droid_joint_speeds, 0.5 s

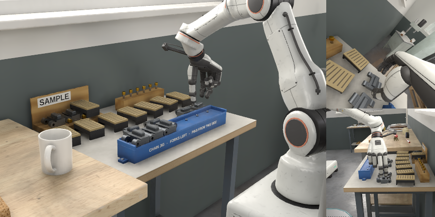R joints 19 28 89 -59 62 69, 651 -323 68, 0 0 -100, 13 -99 0, 67, tips 21 22 177, 34 110 178, 9 110 178, -14 58 94, -30 55 84. Torso joints 430. Base. Camera -289 966 538, 63 -71 -32, -75 -67 2

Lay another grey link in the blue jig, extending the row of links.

[0.00, 0.06, 0.07, -0.04, -0.12, 0.15, 0.51, 0.000, 0.000, 0.000, 0.000, 0.000, 0.000, 0.000, 0.000, 0.000, 0.000, 0.000, 0.000, 0.000, 0.000, 0.000, 0.000, 0.000, 0.000, 0.000]
